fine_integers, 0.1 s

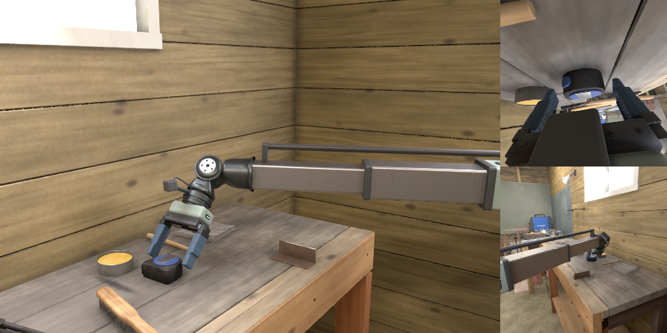R 557 903 39, -31 59 -74, -88 -47 0, 94. Camera -358 1196 450, 86 -46 -22, -47 -88 0
55727,90341,3874,-22534,13615,8655,9400

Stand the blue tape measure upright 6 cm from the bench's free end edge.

55266,91317,2673,-22527,13607,8645,9400
